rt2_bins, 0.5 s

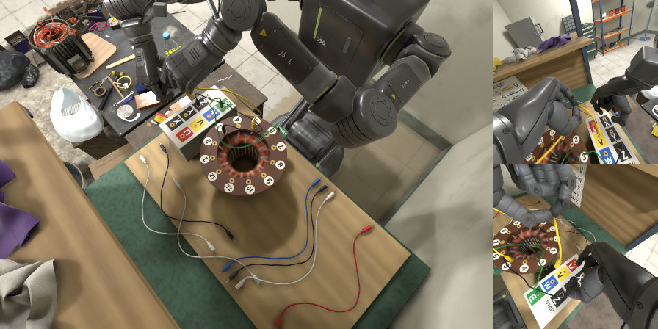R 542 -178 268, -36 29 -89, 85 49 -18, 15, tips 18 26 106, 18 68 108, 7 44 75, -10 40 66, -21 39 59. L 548 -110 367, 16 -38 -91, -99 0 -17, 0, tips 18 -39 107, 19 -51 108, 7 -45 63, -10 -43 56, -22 -42 51. Base. Camera 687 294 832, -23 -29 -93, -74 67 -2

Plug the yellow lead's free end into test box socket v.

0 116 155 134 127 132 128 228 128 132 127 128 124 127 128 128 127 128 128 128 128 128 128 127 128 128 128 128 128 255 128 128 128 128 128 128 128 128 128 128 128 128 128 128 128 128 128 128
